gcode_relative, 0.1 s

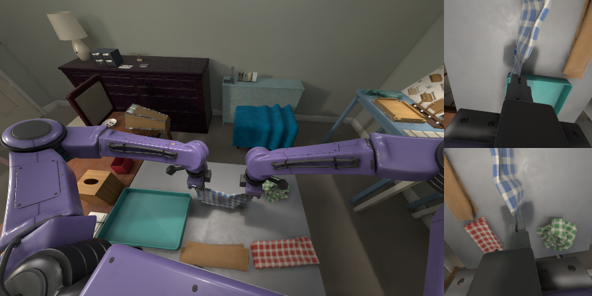R 392 -28 179, 0 1 -100, 100 9 0, 2. L 376 165 178, 0 0 -100, -100 -9 0, 2. Base. Camera 126 18 730, 64 15 -75, 23 -97 0

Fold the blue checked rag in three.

T1 G91 G1 X-6.6 Y-0.6 Z-7.6 A0.0 B0.0 C0.0 S0.0
T2 G91 G1 X-5.6 Y-0.2 Z-8.1 A0.0 B0.0 C0.0 S0.0
